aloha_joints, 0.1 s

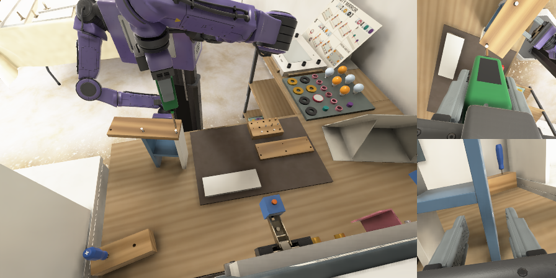R joints 50 6 57 99 -94 136 62, 375 58 85, 99 14 0, 14 -99 0, 50. L joints 115 48 97 103 57 143 126, 441 185 441, 0 0 -100, -85 -53 0, 46. Torso joints 832. Base. Camera 808 385 799, -54 -13 -83, -21 98 -2
[2.004, 0.835, 1.701, 1.797, 0.996, 2.499, 2.199, 0.49, 0.875, 0.106, 0.992, 1.735, -1.636, 2.368, 1.076, 0.54, 0.832, 0.000, 0.000, 0.000]

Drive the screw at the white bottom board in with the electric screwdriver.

[2.006, 0.833, 1.700, 1.797, 0.996, 2.500, 2.199, 0.38, 0.888, 0.103, 0.992, 1.726, -1.610, 2.351, 1.098, 0.54, 0.832, 0.000, 0.000, 0.000]
